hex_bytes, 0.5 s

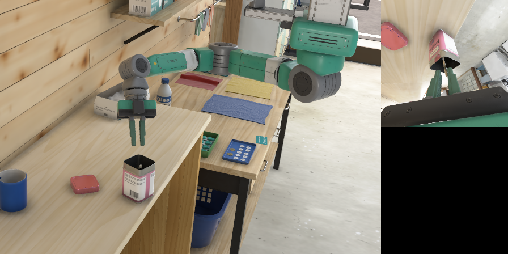R -87 760 1484, 13 80 -58, 97 1 23, 15. Base. Camera 919, 4 43 90, 100 -9 0

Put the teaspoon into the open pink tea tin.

82B80857580481580D636800800800
